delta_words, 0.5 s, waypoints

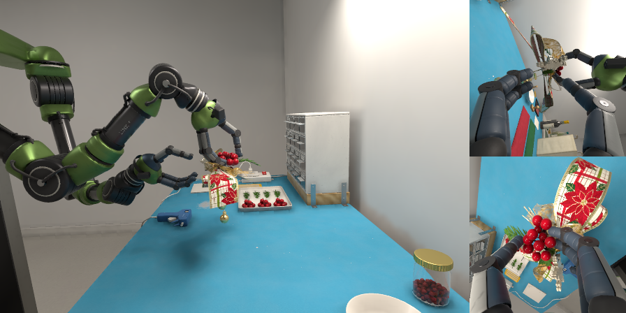R -34 114 649, 29 96 3, -80 26 -55, 41, tips 0 -47 145, 12 9 146, -12 13 148. L -134 140 690, 100 -1 -9, -3 -96 -29, 46, tips 0 32 146, 12 -31 147, -12 -31 147. Camera 364, -1 17 99, 100 6 0

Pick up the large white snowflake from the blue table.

R right 6 up 7 away 9 tipaway 0 close 15t500509500i500496499m500490497 L right 27 up 6 near 3 tipnear 14 ccw 3 tipright 10 open 1t500500500i500499500m500500500
